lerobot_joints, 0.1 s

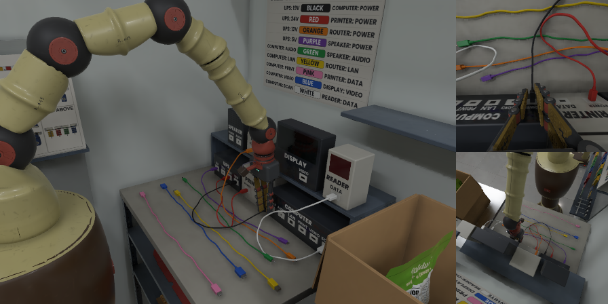R joints 2 39 27 78 1 30 -4, 706 -23 54, 11 0 -99, -2 100 0, 19. Torso joints 392. Base. Camera 85 -756 660, 50 77 -40, 84 -54 0
{"j1.pos": 2.1, "j2.pos": 38.6, "j3.pos": 27.4, "j4.pos": 77.5, "j5.pos": 0.6, "j6.pos": 29.9, "j7.pos": -3.6, "grip.pos": 15, "t1.pos": 391.6, "forward.pos": 0.0, "left.pos": 0.0, "turn_left.pos": 0.0}

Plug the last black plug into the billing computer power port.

{"j1.pos": 2.1, "j2.pos": 37.9, "j3.pos": 27.4, "j4.pos": 78.0, "j5.pos": 0.5, "j6.pos": 29.9, "j7.pos": -3.2, "grip.pos": 15, "t1.pos": 391.6, "forward.pos": 0.2, "left.pos": 0.0, "turn_left.pos": 0.0}
